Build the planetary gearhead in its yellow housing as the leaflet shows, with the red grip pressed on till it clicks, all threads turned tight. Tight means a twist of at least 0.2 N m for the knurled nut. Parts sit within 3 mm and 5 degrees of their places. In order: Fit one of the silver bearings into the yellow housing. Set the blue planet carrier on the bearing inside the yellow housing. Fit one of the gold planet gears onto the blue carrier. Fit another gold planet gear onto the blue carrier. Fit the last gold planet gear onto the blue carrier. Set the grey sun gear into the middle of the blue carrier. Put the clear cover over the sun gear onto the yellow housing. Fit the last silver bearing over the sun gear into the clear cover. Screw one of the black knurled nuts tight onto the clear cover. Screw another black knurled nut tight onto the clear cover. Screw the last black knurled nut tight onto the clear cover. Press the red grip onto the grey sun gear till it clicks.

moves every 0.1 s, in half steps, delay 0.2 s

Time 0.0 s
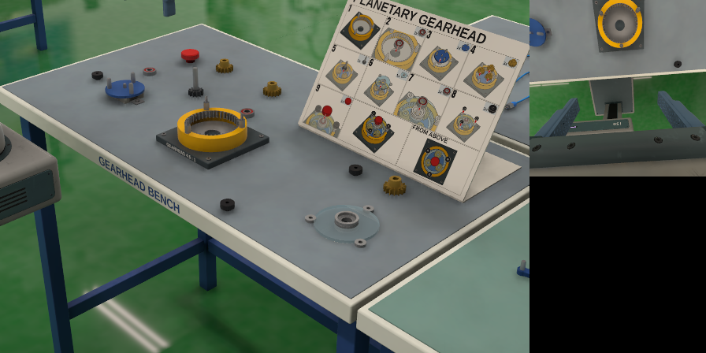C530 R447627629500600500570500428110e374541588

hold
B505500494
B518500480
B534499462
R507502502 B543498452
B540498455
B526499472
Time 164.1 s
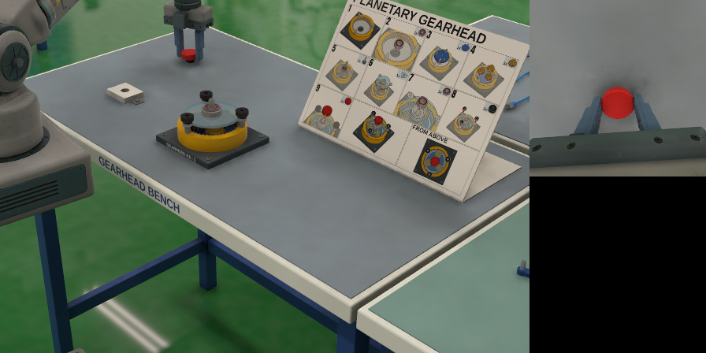C530 R454702752500600500590500456042e424609677

R519454415500510500500
R523448392500516500500
R524446379498520501500
R526448375498524501500
R526450375498524501500
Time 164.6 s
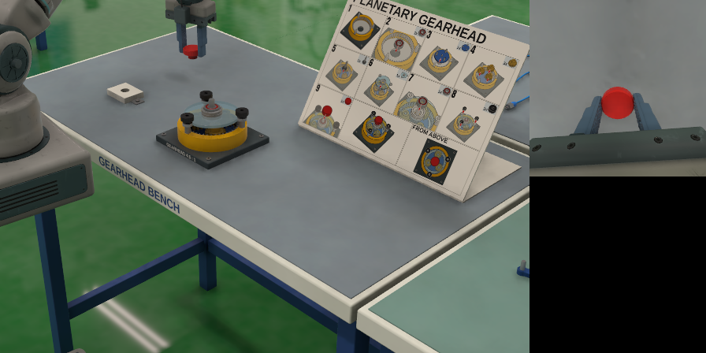C530 R458690730500600500585500448042e426584663

R526452372500524500500
R526454372500522500500
R526460369498522501500
R526462369498522501500
R526466369498522501500
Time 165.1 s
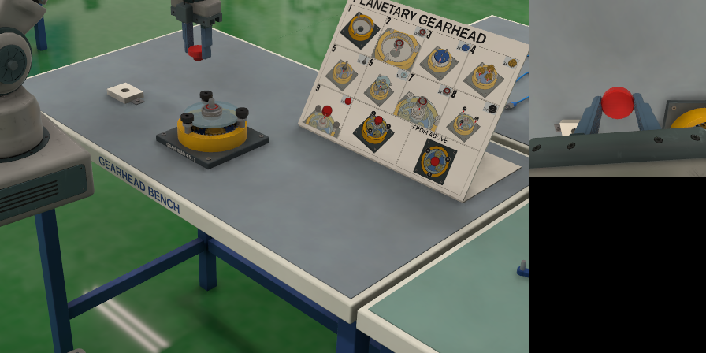C530 R464679698500600501573500432042e424564643

R526470369498524501500
R528480368498524501500
R528486368500524500500
R524498373500522500500
R522508387499516498500
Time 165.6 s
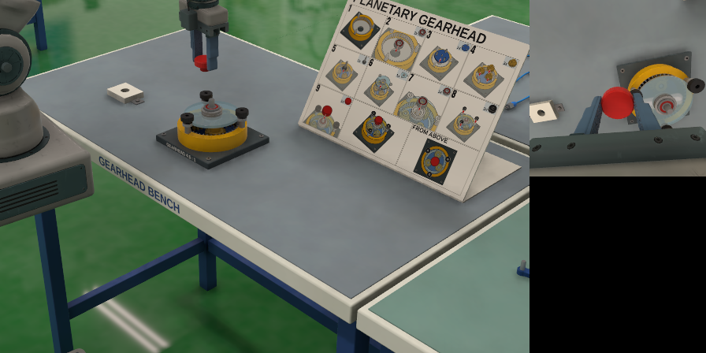C530 R469673669500600500559500419042e421555628

R515520421497508500500
R511522454
R504516482
hold
R500500500
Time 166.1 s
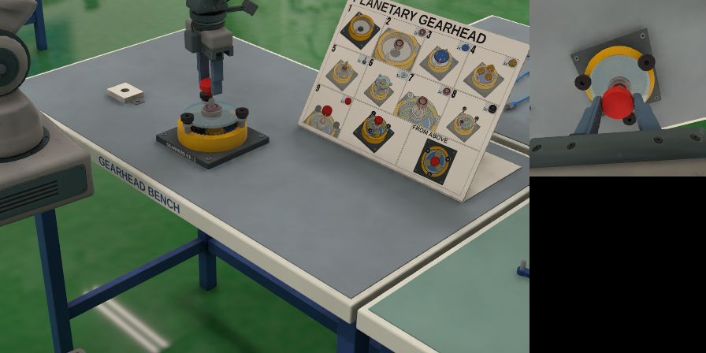C530 R473676648500600500551500414042e422552619

hold
hold
R500506500
R500512500
R500514500
R500512500
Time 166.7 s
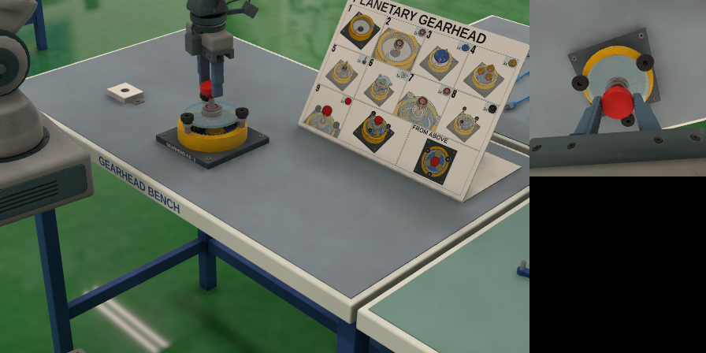C530 R472677648500600500551500414042e422552619

R498512501
R498512501
R500512500
R500510500
R500506500
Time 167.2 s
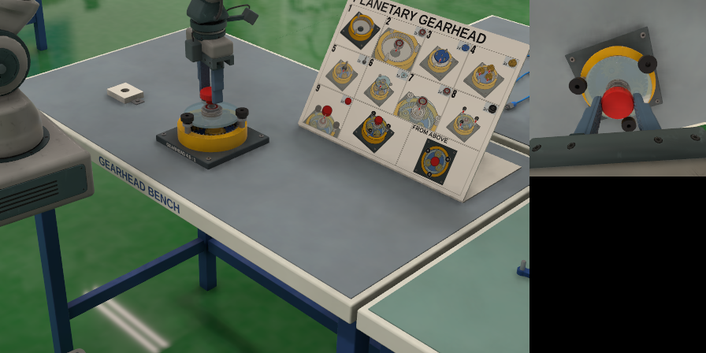C530 R472680648500600500551500414042e424553620

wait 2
R500508500
R500512500
R500514500
R500518500
R500522500
